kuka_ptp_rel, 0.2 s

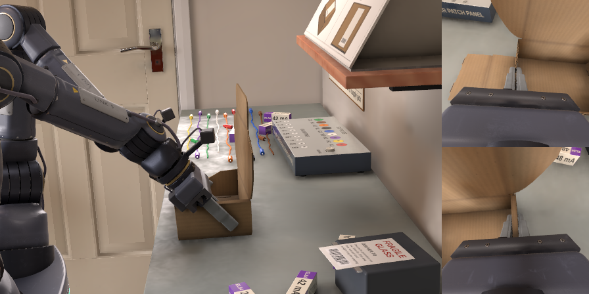R joints -19 17 7 115 -71 36 74, 508 -113 29, 66 -1 -75, -1 -100 1, 11. L joints -62 17 -35 128 -105 28 116, 481 98 36, 82 0 -57, 0 -100 0, 2. Torso joints 288. Base. Camera 402 -1260 483, 8 96 -26, 99 -10 -5

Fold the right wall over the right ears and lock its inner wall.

R: PTP_REL {A1 0.13, A2 -0.06, A3 0.03, A4 -0.03, A5 0.29, A6 -0.17, A7 -0.27}
R: GRIP(7.6)
L: GRIP(0.1)
